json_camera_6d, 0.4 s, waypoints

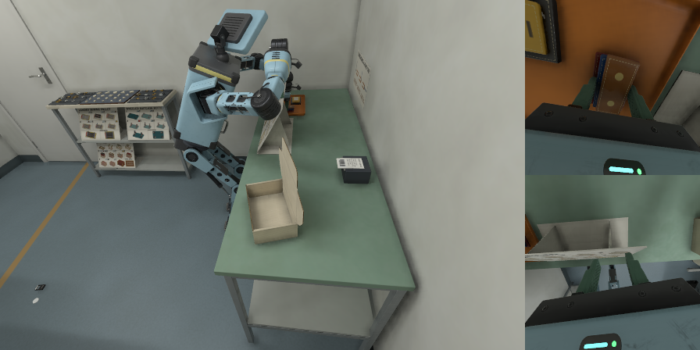R 93 -403 1219, 8 76 64, 3 64 -76, 45. L 175 -481 1753, 9 76 64, -15 65 -75, 54. Base. Camera 802, -8 -76 -64
{"right": {"position": [0.093, -0.403, 1.219], "rotation": [0.996, -0.084, -0.029, 0.032, 0.644, -0.764], "gripper": 0.045}, "left": {"position": [0.175, -0.481, 1.753], "rotation": [0.985, 0.032, -0.172, -0.152, 0.646, -0.748], "gripper": 0.054}, "base": [0.000, 0.000, 0.000]}

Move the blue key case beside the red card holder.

{"right": {"position": [0.093, -0.403, 1.218], "rotation": [0.996, -0.084, -0.029, 0.032, 0.645, -0.764], "gripper": 0.045}, "left": {"position": [0.175, -0.479, 1.754], "rotation": [0.985, 0.036, -0.171, -0.153, 0.648, -0.746], "gripper": 0.050}, "base": [0.000, 0.000, 0.000]}
